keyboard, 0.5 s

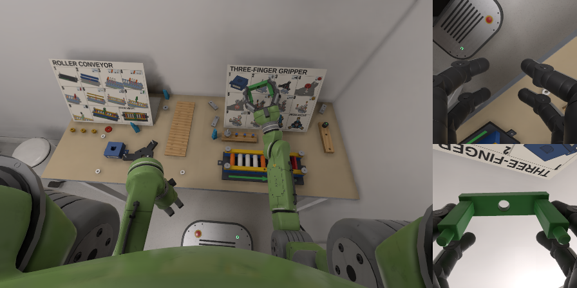R 164 534 529, -20 -24 95, -93 35 -11, 90, tips 18 -54 146, 18 52 146, -18 44 146, -18 -43 147. L -163 668 136, 0 100 1, -66 -1 75, 31, tips 18 24 146, 18 -24 146, -18 -23 146, -18 23 146. Base. Camera 809, 0 88 47, 100 0 0

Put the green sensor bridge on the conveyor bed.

R> a36 r17 w8 i18 q5 l25 x16
